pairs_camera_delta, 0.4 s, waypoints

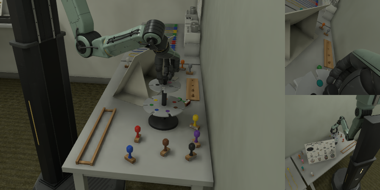R 94 -73 1193, 0 88 47, 56 -39 73, 34, tips 20 29 149, 31 83 150, 9 83 149, -13 49 80. Base. Camera 728, 0 -88 -47

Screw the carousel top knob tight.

position x=-1 y=-2 z=+0 rotation rx=+0.3 ry=-3.7 rz=-1.7 thumb thumb_x=+0 thumb_y=+0 thumb_z=+0 index index_x=+0 index_y=+0 index_z=+0 middle middle_x=+0 middle_y=+0 middle_z=+0 ring ring_x=+0 ring_y=+0 ring_z=+0 | base forward=+0 left=+0 turn_left=+0.0
